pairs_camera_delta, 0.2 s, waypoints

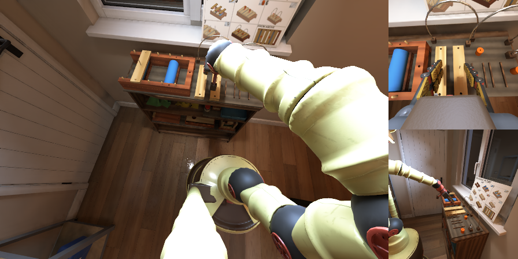R 98 -288 632, 8 -30 95, 99 13 -4, 60. Base. Camera 628, 0 -36 -93

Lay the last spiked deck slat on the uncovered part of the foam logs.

position x=+21 y=+17 z=+34 rotation rx=+0.5 ry=+0.8 rz=+0.2 | base forward=+0 left=+0 turn_left=+0.0
